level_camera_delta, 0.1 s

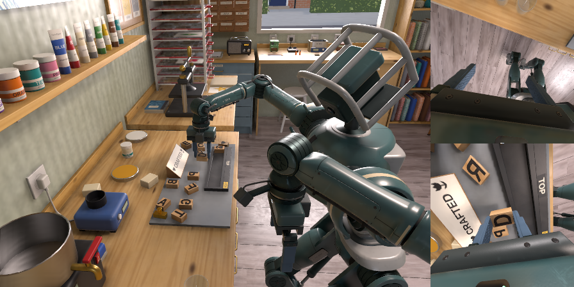R -68 638 1087, -1 100 0, 98 1 -17, 44. L 123 478 456, 0 100 0, 0 0 100, 110. Base. Camera 721, -1 48 88, 100 2 0

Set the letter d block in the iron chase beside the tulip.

R535500551500495500489 L500500500500500500500 B500500500
